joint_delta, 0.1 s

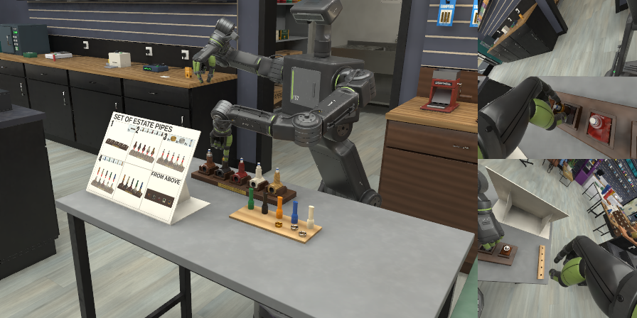R joints 110 72 -70 128 -92 96 -126, 382 -278 352, 0 0 -100, 100 0 0, 6, tips 15 32 124, 15 62 125, 7 44 74, -10 40 66, -21 39 59. L joints 71 14 -76 81 102 -75 -58, 424 -60 100, 0 0 -100, 48 88 0, 14, tips 15 -26 124, 15 -68 125, 7 -43 69, -10 -42 62, -22 -40 57. Torso joints 471. Base. Camera 1250 1250 642, -53 -78 -34, -83 56 1

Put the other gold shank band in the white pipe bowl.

R500500500500500500500499t500500500i500500500m500500500r500500500l500500500 L500500500500500500500499t500500500i500500500m500501503r500500502l500500502 B500500500
